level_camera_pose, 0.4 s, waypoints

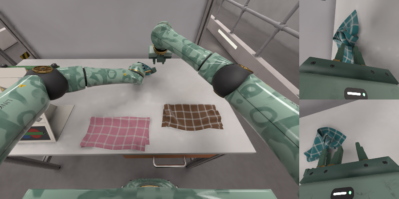R 52 359 555, 2 87 49, 100 -2 0, 40. L -62 435 551, 1 57 82, 2 82 -57, 27. Base. Head 0 52. Camera 1326, 0 79 62, 100 0 0
R513590389502587549600498500040 L485609388501557582502582443027 B500500500 E500500

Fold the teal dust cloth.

L484609388500557582502582443021
